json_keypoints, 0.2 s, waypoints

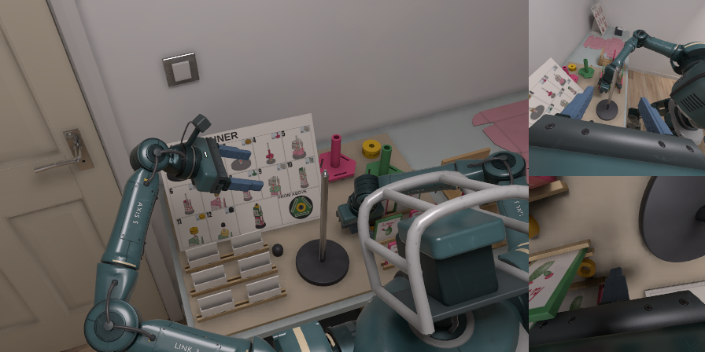R 507 -88 35, 21 1 -98, 0 100 1, 0. L 440 193 431, 1 -88 -48, -100 0 -1, 80. Base. Camera -299 335 1202, 67 -15 -73, -29 -96 -6
{"right": {"points": [481.9, -88.8, 152.6, 507.2, -97.6, 35.2, 507.1, -77.6, 35.4]}, "left": {"points": [438.9, 298.0, 488.3, 390.2, 192.6, 429.9, 489.8, 192.8, 431.3]}, "base": [0.0, 0.0, 0.000]}

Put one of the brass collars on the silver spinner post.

{"right": {"points": [482.5, -89.5, 159.7, 507.3, -98.1, 42.2, 507.1, -78.1, 42.4]}, "left": {"points": [438.7, 297.8, 488.4, 390.0, 192.4, 430.0, 489.6, 192.7, 431.5]}}
